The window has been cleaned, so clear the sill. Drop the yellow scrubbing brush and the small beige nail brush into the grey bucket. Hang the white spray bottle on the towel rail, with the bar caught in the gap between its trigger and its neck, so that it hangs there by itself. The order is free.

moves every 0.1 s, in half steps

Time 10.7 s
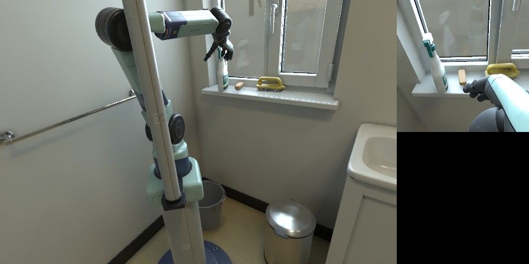C526 R518535523457575550577502564096t515488623i521606624m504606625r487607622l472604602e449496415

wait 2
Ri501500500r500489501l500498501
Ri502500500m501500500r500458494l502476507
Ri502500500m502500500r502437467l506446496
Rm502500500r503450448l507439468
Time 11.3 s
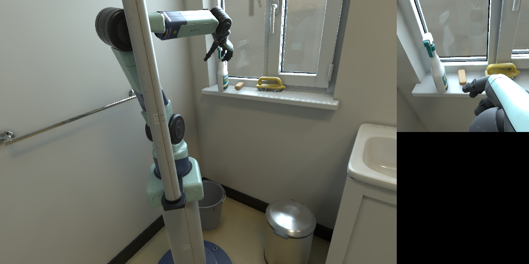C526 R518535523457575550577502564096t515488623i523605624m505606625r488562613l474576609e449496415

Rl505462455
Rl501489465
Rl500500486
Rt500501500i500499500m500499500r500501495l500501494
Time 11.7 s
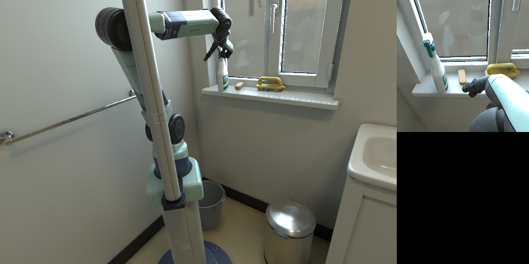C526 R518535523457575550577502564096t515488623i523606624m506606625r490539571l478538563e449496415

R500498504500496496500t500512501i500485501m500488500
R500494512499492491500
R502490522499484482500t500514501i501487500m500488500
R502486531499478475500t500512500i501489500m500488500
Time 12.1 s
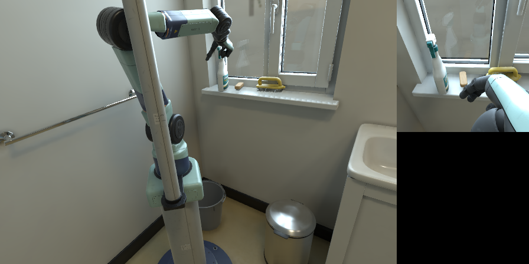C526 R518534524458577548574499567077t515500624i523590625m506594625r490540566l478539560e450495416

R504484537498472469500t500513500i500488500m500488500
R502482538497470467500t500512500i500488500m500488500
R503480540497470467500t500510500i500495500m500490500
R503480540498470466500t500503500i500497500m500495500
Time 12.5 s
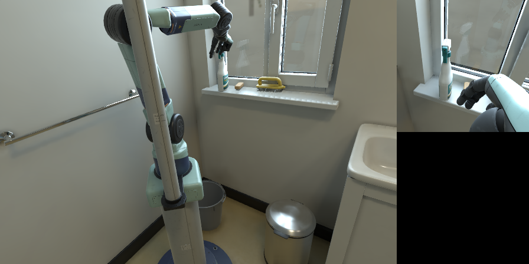C526 R519531531467586539560487579047t515515624i524577625m506579625r490540566l478539560e454493421

R503482540499470468500t500502500m500496500
R501482541499468468500t500503500i500497500
R501482541499468468500t501515498i499491499m500492498r500500497l501501498
R503482540499468468500t500506499i500497499m500497499r500500499l500501499
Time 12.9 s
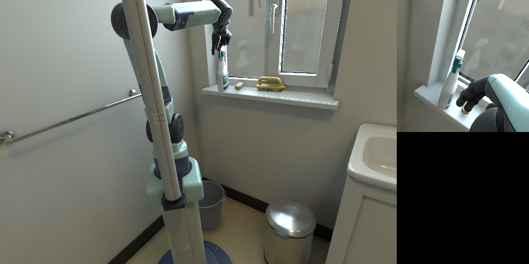C526 R520528538478592533540477589037t515521624i524573625m506574625r490540566l479539559e457492427

R502480543499468468500t500497500i500503500m500502500
R502480543499466468500r500500501l500500501
R502480543500466469500i500503501r500500501
R504482542500466469500
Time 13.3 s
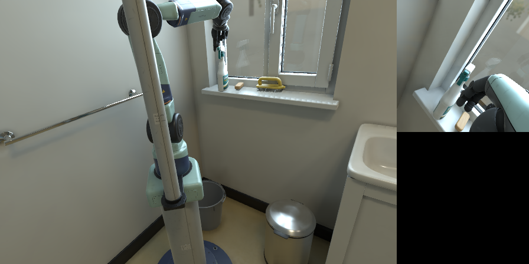C526 R521525545490595529516472595041t515519624i524575625m506575625r490540566l479539559e459491435

R502482543501466471500
R502482543501466471500
R503482545501464471500
R503480545501464471500
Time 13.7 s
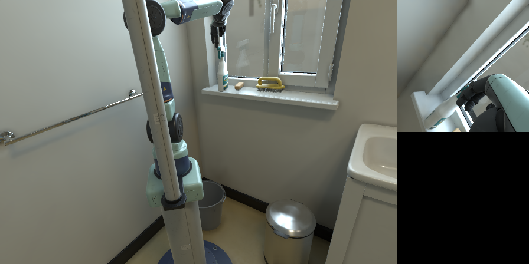C526 R522521553501596529490472595042t515519624i524575626m506576625r490540566l479539559e461490445

R505480544502464473500
R503480545502464473500
R505482544501464474500
R503482545501462474500
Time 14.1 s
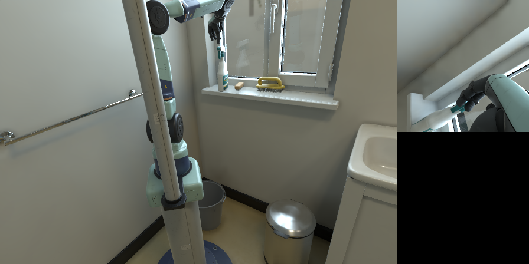C526 R523518560511595531465475590042t515519624i524575626m506576625r490540566l479539559e463491456

R505482546502462476500
R505480546502462476500
R506480545501460478500
R506480545501460478500
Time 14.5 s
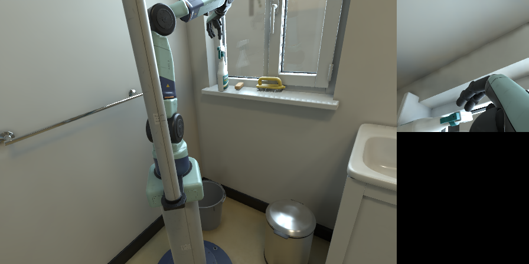C526 R524514569517592535441481579042t515519624i524575626m506576625r490540566l479539559e467493468

R507480547501460478500
R506480548502460480500
R508480549500458481500
R508482551500458481500
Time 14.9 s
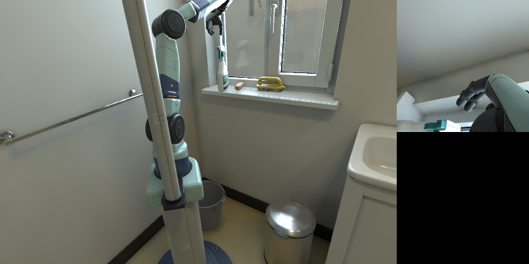C526 R525510577520590540422490561042t515519624i524575626m506576625r490540566l479539559e475499481

R510490555500460484500
R512504558500462484500
R515520552500470488500
R513534541500480493500
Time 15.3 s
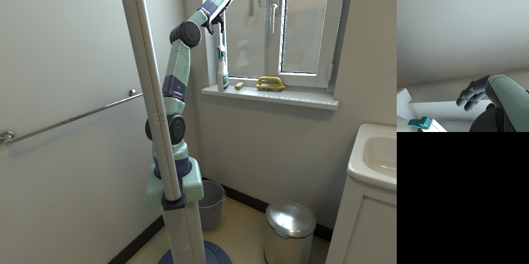C526 R527510587519588544409499542042t515519624i524575626m506576625r490540566l479539559e489510495

R508530525501490497500
R504520514
hold
hold
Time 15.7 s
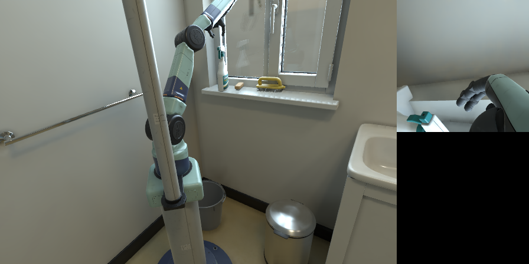C526 R529514591518588545407500537042t515519624i524575626m506576625r490540566l479539559e491513498

hold
R501502502
R504520511
R510540524
R514562536
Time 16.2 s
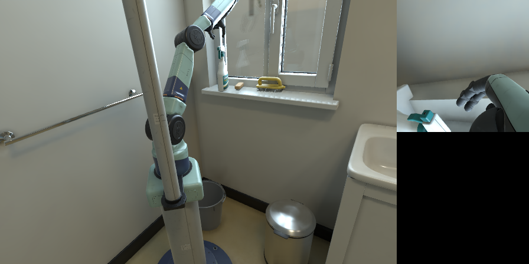C526 R529517592518588545407500538042t515519624i524575626m506576625r490540566l479539559e491513498

R517570539
R517568536
R515562533t500501500i500499500
R512550528t500508499i500496499m500497499r500500499l500500499
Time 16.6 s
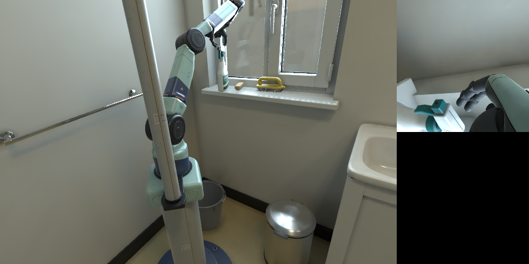C526 R532529599518588545407500538042t515519624i524575626m506576625r490540566l479539559e492516502

R508538521t500502500i500498500m500497500r499500500l501500500
R504522511t500510498i500495499m500496499r500500499l500500499
Rt500498501i500500501m500499501r500500501l500500501
Ri500501500
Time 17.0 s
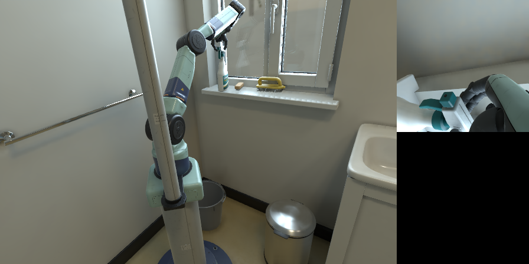C526 R533534602518588545407500538030t515526623i524571625m506572624r490540565l479539559e492517503

Rt500501501i500496500m500497501
Ri500494500m500495500
Rt500505500m500495500
Rt500505500i500495500m500495500
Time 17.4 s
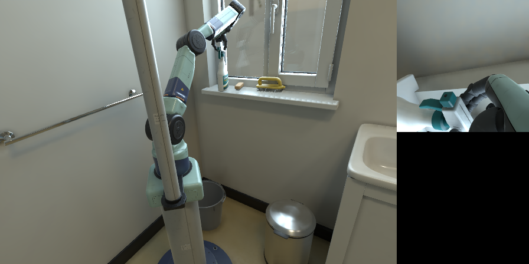C526 R533534602518588545407500538026t515526624i524567626m506568625r490540566l478539560e492517503

Rt500504500i500494500m500495500
Rt500505500i500494500m500495500
Rt500501500i500498500m500499500
Rt501516495i499492497m500494497r500500498l500500498
Rt503531487i498485494m500487493r500500497
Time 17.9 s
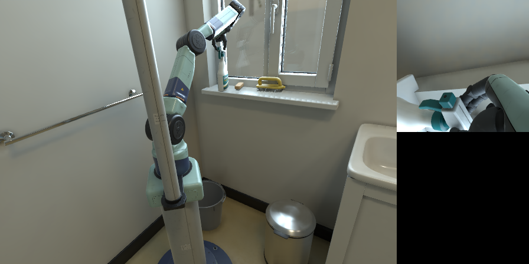C526 R533534602518588545407500538020t515529625i524564626m506564626r490540566l478539559e492517503

Rt505540480i497479491m499482490r500500497l501500497
Rt505538481m499482491r500500497
Rt504538481i496478491m499481491r500500497l501501497
Rr500500497
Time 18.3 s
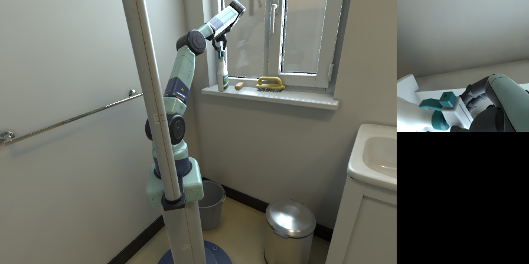C526 R533534602518588545407500538017t516531624i525563626m507563625r490540562l479540556e492517503

Rr500500497l500500498
Rt505538481r500500497l500500498
hold
Rr500501498l500501498
hold
Re507496491
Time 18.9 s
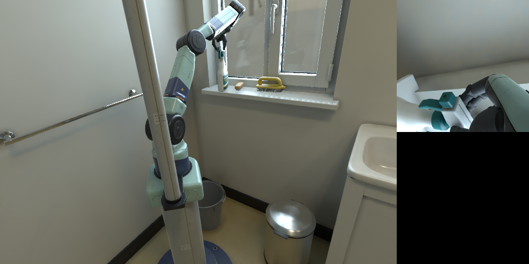C526 R533534602518588545407500538017t516531624i525563625m507563625r490541558l478541552e492517503

Rr500501499l500501499e514494485
Re519494481
Re519494481
Rr499501499e519496481
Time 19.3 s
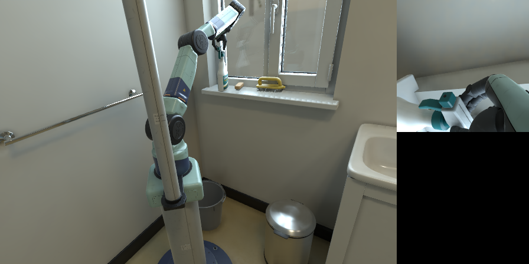C526 R533534602518588545407500538017t516531624i525563625m507563625r490542557l478542551e495516500

R498492497
R491476489
R480460475500504500500
R462450453499508503500
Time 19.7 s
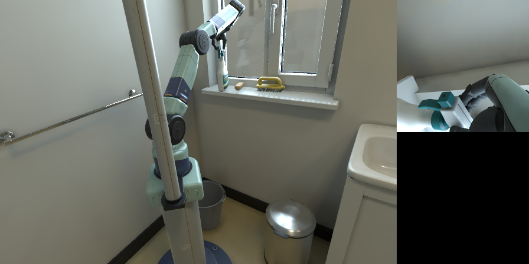C526 R532532600518588544408500538018t516531624i526563626m507564625r490542556l478542551e495514497

R443452432496516505500
R428466415492522507500
R416480403490528511500
R412494401489532513500
